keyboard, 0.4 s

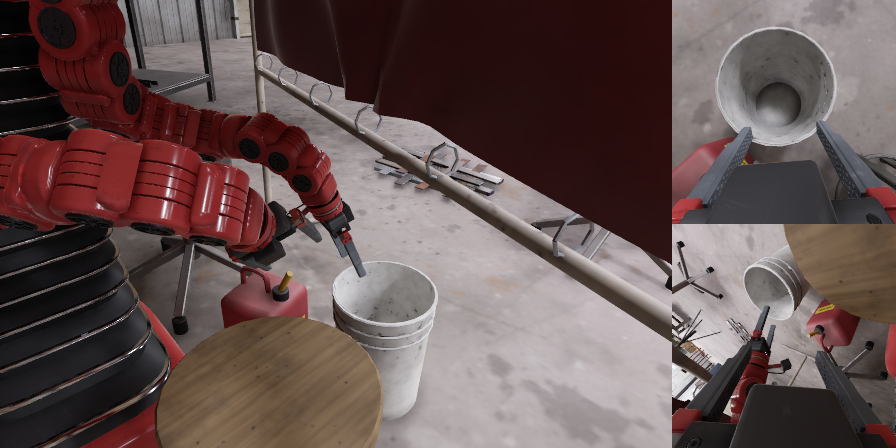R -70 371 587, 24 68 69, -87 48 -16, 80. L 36 542 813, 36 93 9, 39 -6 -92, 80. Camera 978, 0 48 87, 100 0 0

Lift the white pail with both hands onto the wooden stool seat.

R> f29 L> f28 w1
